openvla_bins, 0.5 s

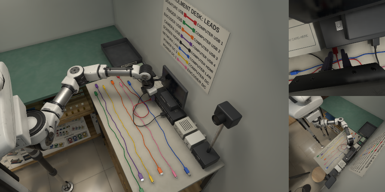R 43 8 1228, 16 58 79, 45 67 -59, 26. Base. Camera 976, 1 -66 -75

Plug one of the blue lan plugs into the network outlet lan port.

139 175 63 127 166 174 60 128 128 128
